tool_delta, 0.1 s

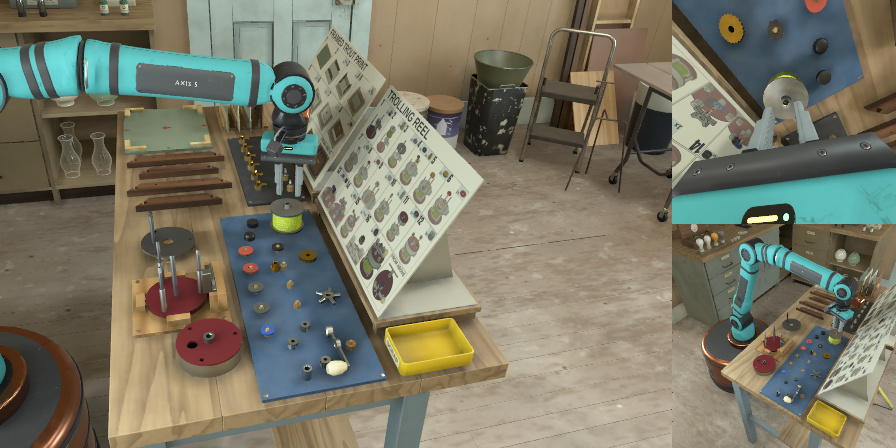R -64 647 1126, 0 100 0, -100 0 6, 28. Camera 742, 3 54 84, 100 -6 0

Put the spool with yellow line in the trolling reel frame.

R499500500500500500500
